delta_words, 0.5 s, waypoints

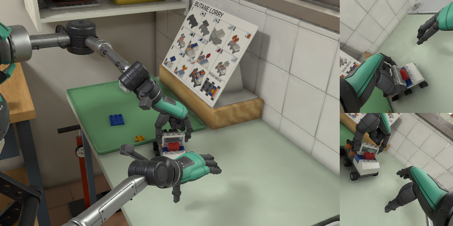R 63 610 726, 21 92 32, 68 -38 63, 96, tips 15 -12 123, 21 106 124, 4 106 125, -13 107 122, -28 104 102. L 19 577 873, 0 100 2, -99 1 -15, 40, tips 16 -7 124, 16 -79 125, 6 -45 62, -10 -43 56, -22 -42 51. Base. Camera 674, 1 49 87, 100 -1 0

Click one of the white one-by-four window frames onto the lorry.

R right 0r500500500 L left 1 up 2 tipaway 0 close 15t502463493i502534490m500500500r500501500l501500500 B500500500
